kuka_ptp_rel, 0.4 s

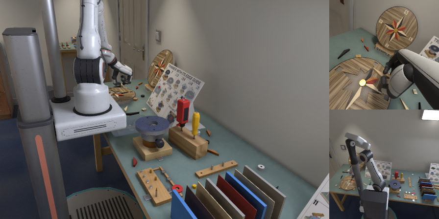R joints -68 17 130 -85 33 128, 336 446 917, -2 18 -98, 100 6 -1, 0, tips 24 50 155, 26 81 157, 9 62 97, -14 58 87, -30 57 79. Torso joints 574. Base. Camera -112 -1015 1434, 43 80 -41, 89 -45 4

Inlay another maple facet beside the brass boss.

PTP_REL {A1 -8.32, A2 11.48, A3 -8.61, A4 -6.63, A5 6.45, A6 9.26}
GRIP(0.0)
